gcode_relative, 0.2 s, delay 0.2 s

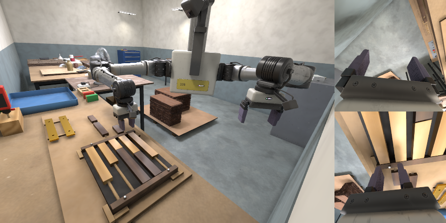R 504 -306 86, 1 0 -100, 73 -68 0, 36. L 578 203 210, 0 0 -100, 0 -100 0, 94. Base. Camera 1082 -73 436, -91 -8 -41, -11 99 5

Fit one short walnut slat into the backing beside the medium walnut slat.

T1 G91 G1 X-22.4 Y-42.7 Z-0.4 A0.0 B0.0 C0.0 S46.1
